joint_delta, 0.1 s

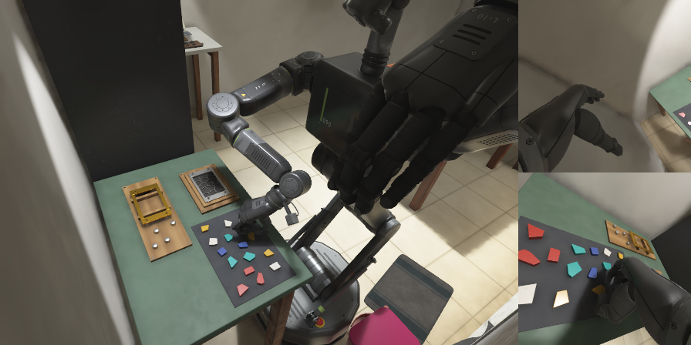R joints 79 1 -108 104 -133 104 -45, 370 40 13, 3 -1 -100, 88 -47 3, 12, tips 17 28 106, 18 66 107, 6 43 74, -10 40 66, -22 39 60. L joints -17 138 45 59 122 -87 6, 456 401 577, 0 0 -100, -100 0 0, 96, tips 15 12 123, 21 -106 124, 4 -106 125, -13 -107 122, -28 -104 102. Torso joints 340. Base. Camera 689 528 756, -43 -63 -65, -85 52 6

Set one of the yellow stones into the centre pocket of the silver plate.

R493497493491495496505499t500499500i500500500m500500500l500500500 B500500500
